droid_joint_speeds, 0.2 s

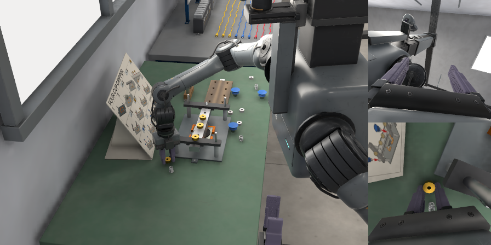R joints 27 64 -51 83 -67 -20 -10, 390 -482 22, 0 0 -100, -96 -27 0, 27. L joints -42 8 16 133 7 95 25, 176 293 479, -10 -30 95, 20 93 32, 94. Torso joints 568. Base. Camera 378 992 1191, -3 -83 -56, -100 7 -4

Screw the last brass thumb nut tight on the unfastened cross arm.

[0.12, 0.11, 0.09, 0.24, -0.27, 0.01, 0.22, 1.00, 0.01, 0.02, -0.02, 0.00, 0.00, -0.01, -0.03, 0.00, 0.000, 0.000, 0.000, 0.00]
